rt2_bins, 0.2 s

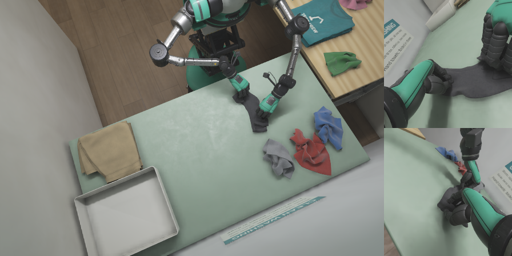R 520 -110 18, 16 9 -98, 86 47 18, 3, tips 16 45 120, 20 62 125, 4 64 125, -13 61 122, -28 62 110. L 673 -82 17, 6 -14 -99, -43 89 -15, 0, tips 14 -48 122, 22 -51 126, 5 -50 124, -12 -47 122, -27 -49 109. Base. Camera 944 -578 1206, -27 10 -96, 40 92 -2

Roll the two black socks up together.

0 127 128 128 128 128 128 255 128 129 127 128 127 127 128 127 128 128 127 128 128 127 128 128 128 128 128 128 128 255 128 128 128 128 128 128 128 128 128 128 128 128 128 128 128 128 128 128
